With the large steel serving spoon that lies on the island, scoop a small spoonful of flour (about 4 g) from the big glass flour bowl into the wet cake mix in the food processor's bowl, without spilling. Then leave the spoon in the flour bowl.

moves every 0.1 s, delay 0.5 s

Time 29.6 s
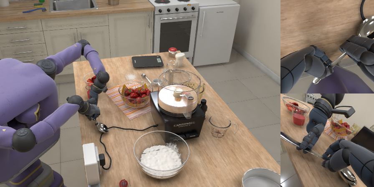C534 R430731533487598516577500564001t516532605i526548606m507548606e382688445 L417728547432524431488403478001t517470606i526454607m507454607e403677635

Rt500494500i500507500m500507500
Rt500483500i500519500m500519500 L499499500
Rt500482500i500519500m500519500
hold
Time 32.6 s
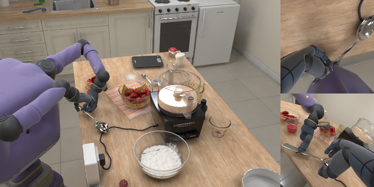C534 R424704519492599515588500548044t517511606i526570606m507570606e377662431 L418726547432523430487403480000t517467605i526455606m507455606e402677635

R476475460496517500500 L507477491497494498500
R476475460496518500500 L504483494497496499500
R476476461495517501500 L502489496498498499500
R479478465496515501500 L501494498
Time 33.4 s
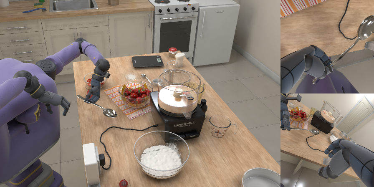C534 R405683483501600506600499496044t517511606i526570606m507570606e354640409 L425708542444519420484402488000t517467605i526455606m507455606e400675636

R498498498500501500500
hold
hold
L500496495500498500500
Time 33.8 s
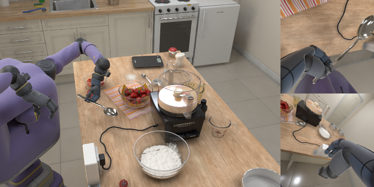C534 R398675470500600501597500477044t517511606i526570606m507570606e344635404 L426706542444519419484402489000t517467605i526455606m507455606e401675636

L502494490500497500500
L505490481500495500500
L508486473501492501500
L511482465501490502500
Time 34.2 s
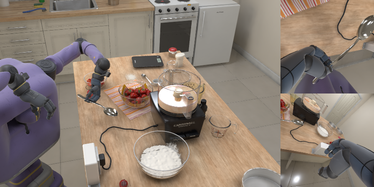C534 R397675469500600500597500475044t517511606i526570606m507570606e343635404 L426707542444519419484402489000t517467605i526455606m507455606e401675636

L514480460501489501500
L515480457501488501500
L515481456501488502500
L515483456501488502500
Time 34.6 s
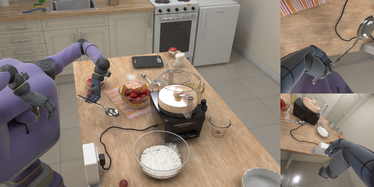C534 R397675469500600500597500475044t517511606i526570606m507570606e343635404 L428704537448518417485402488000t517467605i526455606m507455606e405676634

L515486455501487502500e531500459
L515490454501487502500e528497456
L515492454501487502500e524496457
L516494454500487502500
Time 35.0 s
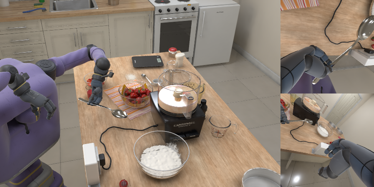C534 R397675469500600500597500475044t517511606i526570606m507570606e343635404 L435697520462518409490402484000t517467605i526455606m507455606e420681623

L517493453500488502500
L517495453500488503500
L517496453500487504500
L517497453500487505500
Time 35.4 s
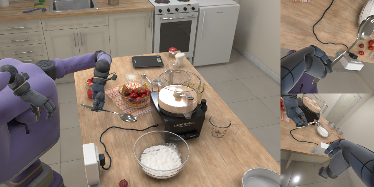C534 R397675469500600500597500475044t517511606i526570606m507570606e343634404 L444691500478519404498402481000t517467605i526455606m507455606e434682606

L517498453500487506500
L517498457499488507500
L516498464498490509500
L515499476498493511500
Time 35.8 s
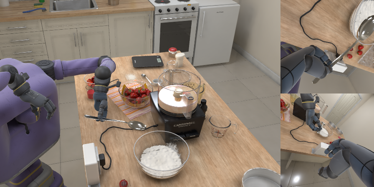C534 R397675469500600500597500475044t517511606i526570606m507570606e343634404 L453689480495519402506402481000t517467605i526455606m507455606e443680586

L514499486498495513500
L514499495497497515500
L513499500497499516500
L513500503497500515500
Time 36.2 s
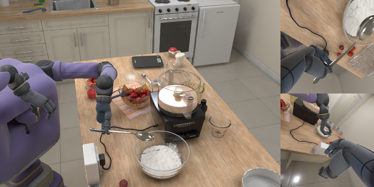C534 R397675469500600500597500475044t517511606i526570606m507570606e343634404 L462689459512519402520403484000t517467605i526455606m507455606e446678565

L511501503497500512500
L508501502498500508500
L505500502499500505500
hold
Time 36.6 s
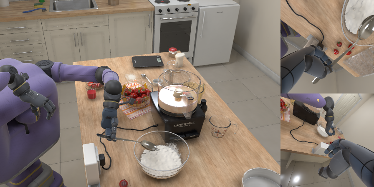C534 R397675469500600500597500475044t517511606i526570606m507570606e343634404 L469689452516518403540409490000t517467605i526455606m507455606e445680556

L499498500500500501500
hold
hold
L500500501
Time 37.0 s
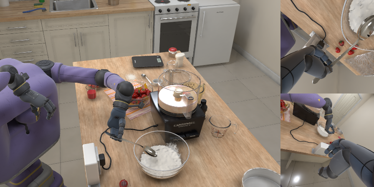C534 R397675469500600500597500475044t517511606i526570606m507570606e343634404 L475690453513516402557418494000t517467605i526455606m507455606e445682554

L501503501
L502506502499500500500
L503509502498500500500
L505511502498499500500
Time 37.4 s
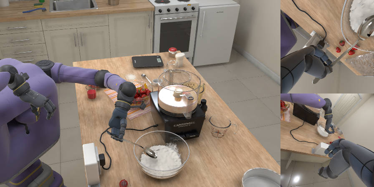C534 R397675469500600500597500475044t517511606i526570606m507570606e343634404 L475691453512516402559420494000t517467605i526455606m507455606e445682553

L506512502498499501500
L506510502
L505510502
L504508502
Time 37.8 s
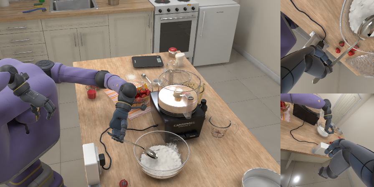C534 R397675469500600500597500475044t517511606i526570606m507570606e343634404 L476692453512516402559420494000t517467605i526455606m507455606e445683553

L505507502
L505506502500500499500
L505505502501500498500
L505503502501500496500
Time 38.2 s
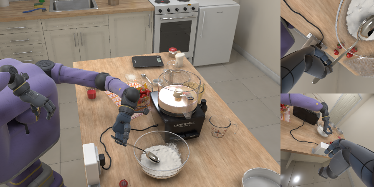C534 R397675469500600500597500475044t517511606i526570606m507570606e343634404 L479698454513513402560420497000t517467605i526455606m507455606e445687554

L504502501501500495500
L502503501501500494500
L499502501501500493500
L497502501502500491500
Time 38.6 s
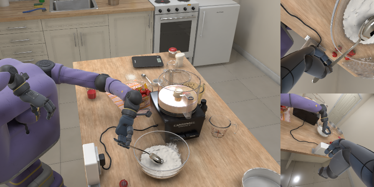C534 R397675469500600500597500475044t517511606i526570606m507570606e343634404 L482702455513513402560420497000t517467605i526455606m507455606e444689553

L495502500502500490500t502478489
L493502499502500489500
L491502499503500488500
L490502499503500487500
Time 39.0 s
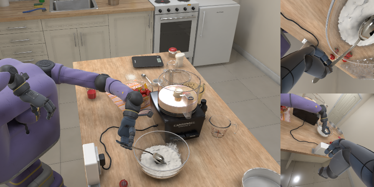C534 R397675469500600500597500475044t517511606i526570606m507570606e343634404 L484704455513514402554416495000t517467605i526455606m507455606e444688553

L490501499503500486500
L491501499503500484500
L491500499503500483500
L492499499504500483500
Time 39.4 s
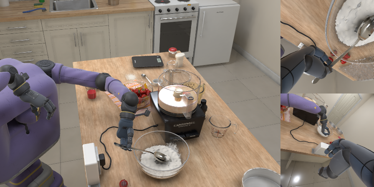C534 R397675469500600500597500475044t517511606i526570606m507570606e343634404 L483706455515515402541409492000t517467605i526455606m507455606e445688556

L494499499504500482500e501490501
L496499500504500482500
L498498501504500482500
L500497501503500484500
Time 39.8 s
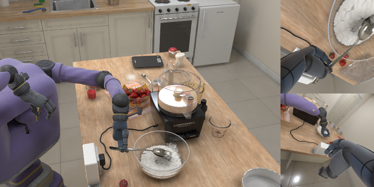C534 R397675469500600500597500475044t517511606i526570606m507570606e343634404 L479707454519517403521403487000t517467605i526455606m507455606e445687559

L501497501503500487500
L501498501502500491500
L500498501501500494500
hold
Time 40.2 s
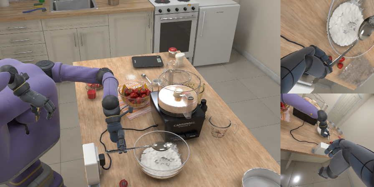C534 R397675469500600500597500475044t517511606i526570606m507570606e343635404 L477707454524518404495402481000t517467605i526455606m507455606e446683560

hold
hold
hold
hold
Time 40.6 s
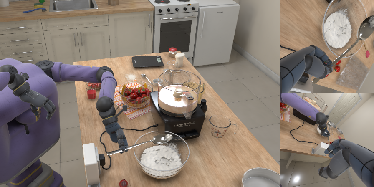C534 R397675469500600500597500475044t517511606i526570606m507570606e343635404 L478707454527518405477406476000t517467605i526455606m507455606e446682560

L499499501
hold
hold
hold
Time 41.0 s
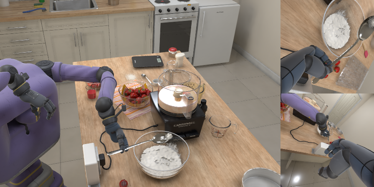C534 R397675469500600500597500475044t517511606i526570606m507570606e343635404 L478706454527517405475406475000t517467605i526455606m507455606e446682560

L498497500500500501500
L496496500499500504500
L492493499498500508500
L490490498498500511500
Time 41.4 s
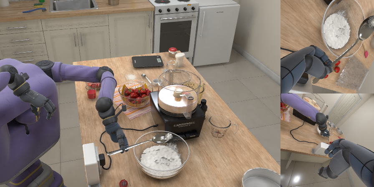C534 R397675469500600500597500475044t517511606i526570606m507570606e343635404 L478707454527517405475406475000t517467605i526455606m507455606e446682560

L490487498497500514500
L490486498496500516500
L492487499496500517500
L493487499497500518500
L496487500497500518500
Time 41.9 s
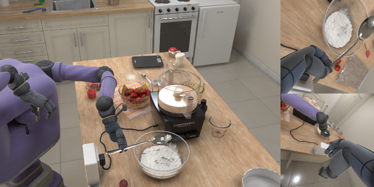C534 R397675469500600500597500475044t517511606i526570606m507570606e343635404 L477706454526518405481405477000t517467605i526455606m507455606e446682560

L498487500496500517500
L501488501496500517500
L503489502496500517500
L504490502496500517500
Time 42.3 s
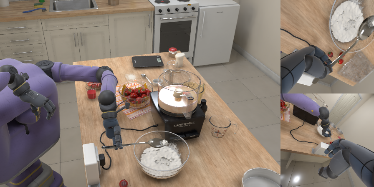C534 R397675469500600500597500475044t517511606i526570606m507570606e343635404 L473700453522517404505402483000t517467605i526455606m507455606e446681559

L506493501496500516500
L507498502497500513500
L508502503498500510500
L508506502498500507500
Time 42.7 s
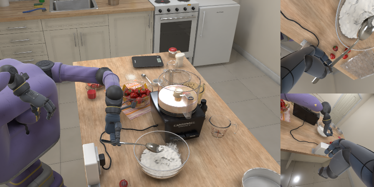C534 R397675469500600500597500475044t517511606i526570606m507570606e343635404 L473696453518517403532406489000t517467605i526455606m507455606e445682558

L507509502499500504500
L506511502500500502500
L505510502
L504509502499500500500
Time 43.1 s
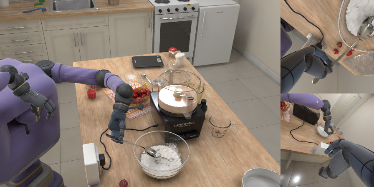C534 R397675469500600500597500475044t517511606i526570606m507570606e343635404 L475693453514514402553416495000t517467605i526455606m507455606e445684555

L505508502
L506506502
L506505502501500499500
L507504502501500498500
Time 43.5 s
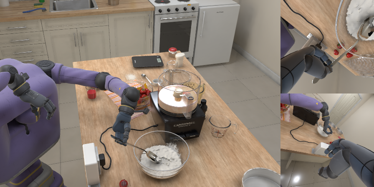C534 R397675469500600500597500475044t517511606i526570606m507570606e343635404 L479698454513513402560420497000t517467605i526455606m507455606e445687554

L507502502
L507501502501500497500
L506501502501500496500
L503502502501500495500
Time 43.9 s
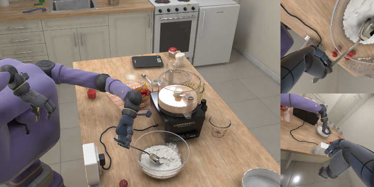C534 R397675469500600500597500475044t517511606i526570606m507570606e343635404 L482702455512513402560420497000t517467605i526455606m507455606e444689553

L501502501501500493500
L498502501502500491500
L495502500502499490500
L493502500502500489500
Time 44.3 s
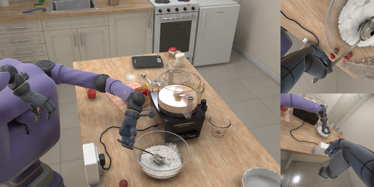C534 R397675469500600500597500475044t517511606i526570606m507570606e343635404 L485704456513514402558419496000t517467605i526455606m507455606e444688552

L491503500502500488500
L491502499503500487500
L490501498503500486500
L490499498503500484500
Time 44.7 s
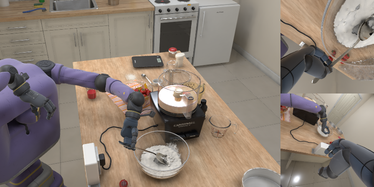C534 R397675469500600500597500475044t517511606i526570606m507570606e343635404 L487706456514515402550413494000t517467605i526455606m507455606e444688553

L490499499504500483500
L492499500504500483500
L494498500504500482500
L496498500504500482500
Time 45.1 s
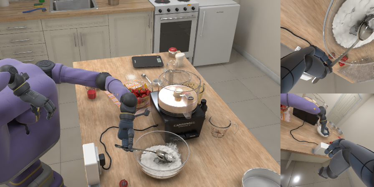C534 R397675469500600500597500475044t517511606i526570606m507570606e343635404 L484707456517516403534406490000t517467605i526455606m507455606e445688557

L497497500504500482500
L499497500503500484500
L501497501503500486500
L501498501502500490500
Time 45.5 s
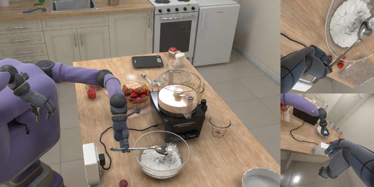C534 R397675469500600500597500475044t517511606i526570606m507570606e343635404 L481707455521518404510402484000t517467605i526455606m507455606e445686560

L501498501501500494500
L500499501501500497500
L499498501
hold
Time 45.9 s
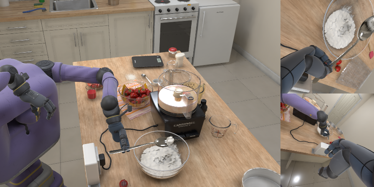C534 R397675469500600500597500475044t517511606i526570606m507570606e343635404 L480707454526518405484404478000t517467605i526455606m507455606e446683560

L498498500
hold
hold
hold
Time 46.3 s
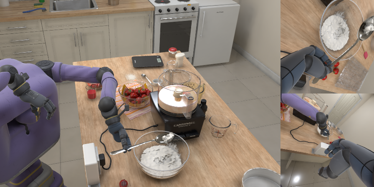C534 R397675469500600500597500475044t517511606i526570606m507570606e343635404 L481707455528518406474407475000t517467605i526455606m507455606e446683560

hold
L499494503
L499489506500501499500
L500480510500502499500
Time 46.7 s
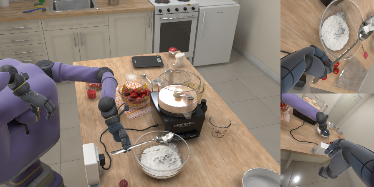C534 R397675469500600500597500475044t517511606i526570606m507570606e343635404 L481707455528518406474407475000t517467605i526455606m507455606e446683560

L500472513500502500500e500486512
L500464517500503500500e500482513
L500461519500504499500
L500459520500504499500
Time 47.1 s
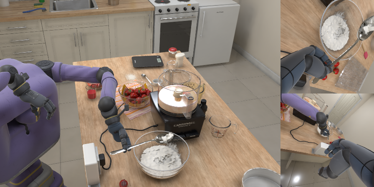C534 R397675469500600500597500475044t517511606i526570606m507570606e343635404 L481706455528518406475407475000t517467605i526455606m507455606e446682561

L500459520500503500500
L501460520500503500500
L501462522500504500500
L501469527500505500500
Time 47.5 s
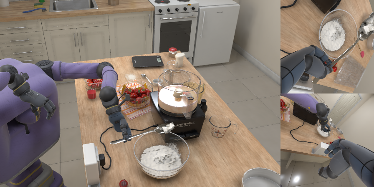C534 R397675469500600500597500475044t517511606i526570606m507570606e343634404 L481695461524518405474407476000t517467605i526455606m507455606e446677566

L502477533500505500500
L503486539500505500500
L504492543500505500500
L505497546500506501500
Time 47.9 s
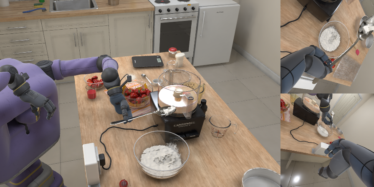C534 R397675469500600500597500475044t517511606i526570606m507570606e343634404 L481678469519517403472407478000t517467605i526455606m507455606e445670572

L505498547500506501500
L505498547501506501500
L505498547501506501500
L505498547500506501500
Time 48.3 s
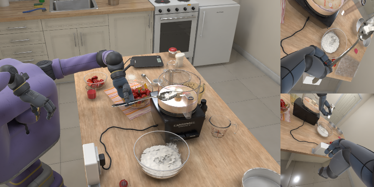C534 R397675469500600500597500475044t517511606i526570606m507570606e343634404 L482667484512517402471406480000t517467605i526455606m507455606e443668583

L505498548500506500500e488502524
L505498547500506500500e488502521
L505498546500506501500e490501517
R498499499 L505497542499505503500
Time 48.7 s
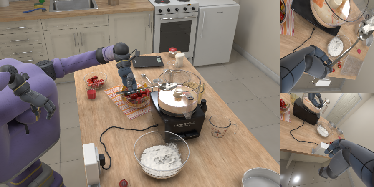C534 R397675469500600500597500475044t517511606i526570606m507570606e343634404 L484667505503518402471406482000t517467605i526455606m507455606e438671598

L504494535498504504500
L501491524497503507500
L499489515495502511500
L498487506493501514500
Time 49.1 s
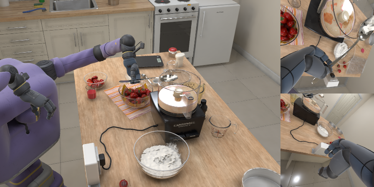C534 R397675469500600500597500475044t517511606i526570606m507570606e343634404 L486667526493518402471406485000t517467605i526455606m507455606e432673609

L498486500492500515500
L499485497492499516500
L499485497492498516500
L499486497491497515500
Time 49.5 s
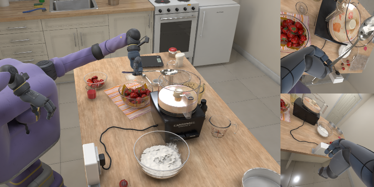C534 R397675469500600500597500475044t517511606i526570606m507570606e343635404 L487665542486514402477403490000t517467605i526455606m507455606e429673613

L500487497490496514500
L501488497488495513500
L501489496487494512500
L501490496487494511500
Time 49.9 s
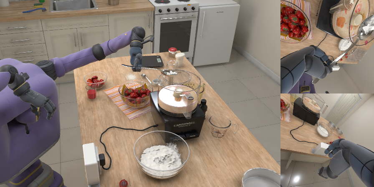C534 R397675469500600500597500475044t517511606i526570606m507570606e343635404 L487659543484498401500400502000t517467605i526455606m507455606e431673610

L501490496487493511500
L501489496487493511500
L502490496488492511500
L502490496488492511500
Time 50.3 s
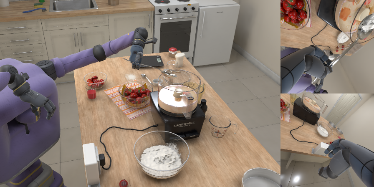C534 R397675469500600500597500475044t517511606i526570606m507570606e343635404 L488654542493479403521404519000t517467605i526455606m507455606e432674609

L502490496488491511500
L502491495488490510500
L502492495488490509500
L501494496487490507500
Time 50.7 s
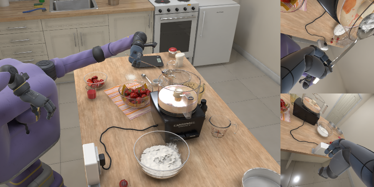C534 R397675469500600500597500475044t517511606i526570606m507570606e343635404 L490649541508460409533415540000t517467605i526455606m507455606e430677612

L500495496486489506500
L500495496486489505500
L500495496486488504500
L500495496486488504500
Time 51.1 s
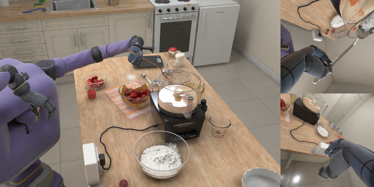C534 R397675469500600500597500475044t517511606i526570606m507570606e343635404 L493645539528446420539430560000t517467605i526455606m507455606e426680617

L500495496487488505500e497503503
L500495497489489504500
L499495497490491503500
L499497497493494503500
